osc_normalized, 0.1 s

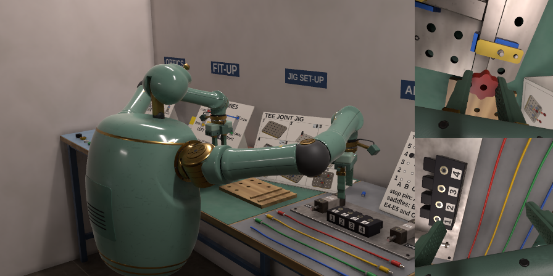R 480 -425 172, 0 -1 -100, -89 -45 0, 110. L 545 273 139, 0 0 -100, 100 -1 0, 31. Base. Camera -697 -1320 707, 58 78 -25, 80 -60 -4

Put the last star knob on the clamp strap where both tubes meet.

[0.000, 0.000, 0.000, 0.000, 0.000, 0.000, -1.00, 0.027, 0.051, -0.009, 0.000, 0.002, 0.064, 0.61, 0.000, 0.000, 0.000]
